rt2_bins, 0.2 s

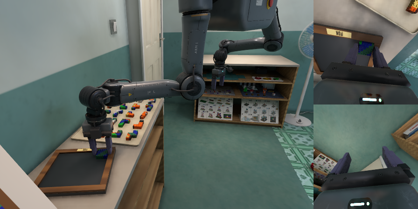R 267 -379 29, 0 0 -100, 0 100 0, 94. L 174 583 38, 0 0 -100, -66 -75 0, 45. Base. Camera -403 839 481, 67 -62 -40, -69 -72 -2

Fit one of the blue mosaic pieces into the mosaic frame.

0 128 128 128 128 128 128 0 132 124 142 127 129 128 169 128 128 128
